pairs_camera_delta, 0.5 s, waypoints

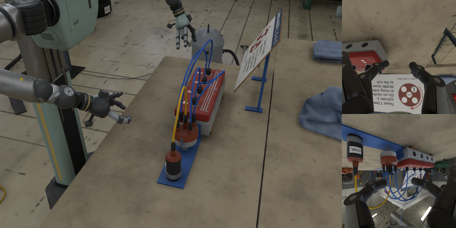R -159 -4 1164, 79 22 58, -39 -55 74, 50, tips 0 -34 131, 23 102 129, 0 33 132, -23 100 132. L 108 -383 1681, 42 85 32, 49 -51 70, 45, tips 0 32 145, 23 -103 129, 0 -31 146, -23 -100 131. Base. Camera 1682, -1 -81 -59

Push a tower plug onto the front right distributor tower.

done
